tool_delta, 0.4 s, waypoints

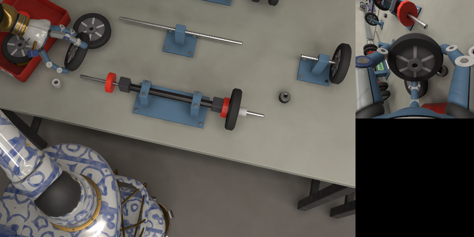R -301 1197 592, 80 57 -18, -56 82 13, 111, tips 0 -62 147, 55 32 147, -55 31 147. Base. Camera 1293, 0 95 30, 100 0 0

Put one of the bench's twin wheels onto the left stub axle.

R559509499558500500485t500552488i435463472m565463472 B500500500
